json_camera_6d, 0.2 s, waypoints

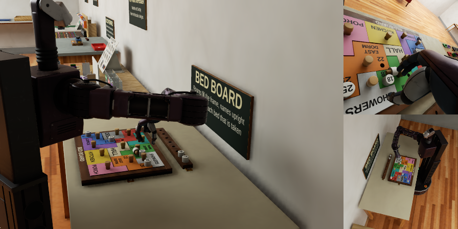R -95 98 1442, -1 95 31, -86 -16 48, 44, tips 12 11 105, 20 67 105, 5 68 105, -8 34 56, -18 33 50. Base. Camera 641, 0 -95 -32
{"arm": {"position": [-0.095, 0.098, 1.442], "rotation": [-0.505, 0.261, -0.823, -0.863, -0.159, 0.479], "gripper": 0.044, "thumb": [0.012, 0.011, 0.105], "index": [0.020, 0.067, 0.105], "middle": [0.005, 0.068, 0.105], "ring": [-0.008, 0.034, 0.056], "little": [-0.018, 0.033, 0.050]}, "base": [0.000, 0.000, 0.000]}

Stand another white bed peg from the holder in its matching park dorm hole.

{"arm": {"position": [-0.032, 0.096, 1.451], "rotation": [-0.579, 0.245, -0.778, -0.815, -0.181, 0.550], "gripper": 0.044, "thumb": [0.012, 0.011, 0.104], "index": [0.020, 0.067, 0.105], "middle": [0.005, 0.068, 0.105], "ring": [-0.008, 0.034, 0.056], "little": [-0.018, 0.033, 0.050]}, "base": [0.000, 0.000, 0.000]}
